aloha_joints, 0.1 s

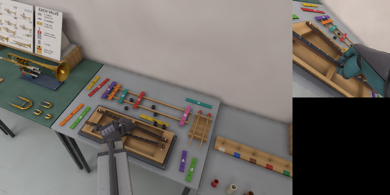R joints -55 72 31 -27 -43 47, 428 456 85, 0 0 -100, 92 39 0, 11, tips 14 33 122, 23 58 122, 6 59 123, -8 29 64, -17 31 56. Torso joints 701. Base. Camera 111 7 1000, 47 44 -76, 69 -73 1
[-0.952, 1.262, 0.031, -0.477, -0.746, 0.818, 0.11, 0.014, 0.033, 0.122, 0.023, 0.058, 0.122, 0.006, 0.059, 0.123, -0.008, 0.029, 0.064, -0.017, 0.031, 0.056, 0.701, 0.000, 0.000, 0.000]

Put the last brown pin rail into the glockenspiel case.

[-0.956, 1.252, 0.033, -0.490, -0.739, 0.848, 0.00, 0.017, 0.056, 0.113, 0.022, 0.050, 0.120, 0.005, 0.047, 0.117, -0.008, 0.029, 0.063, -0.016, 0.031, 0.057, 0.701, 0.000, 0.000, 0.000]
